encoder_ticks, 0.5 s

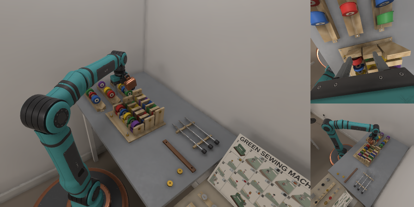R joints -58 -9 106 -2 85 126, 329 419 140, 2 -4 -100, 92 39 0, 61. Camera 246 -585 811, 24 76 -61, 96 -26 6
1384,1946,3251,2024,3010,3479,61

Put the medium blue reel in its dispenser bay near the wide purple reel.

1332,2093,3130,1991,3014,3537,72
